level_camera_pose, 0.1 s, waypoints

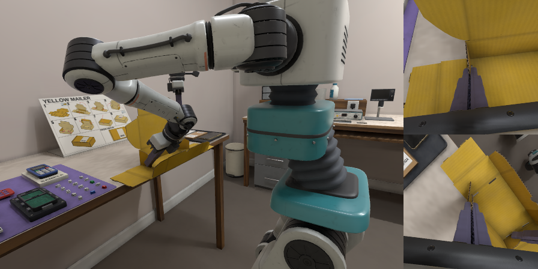R -104 146 931, 0 100 1, 13 1 -99, 2. L -209 276 735, -60 70 39, 54 0 84, 2. Base. Camera 300, -1 23 97, 100 4 0
R474536483500600501513501401002 L448569434440570539554500584002 B500500500

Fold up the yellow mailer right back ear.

R474537483500600500512500401004 L448572433442572538555500584000
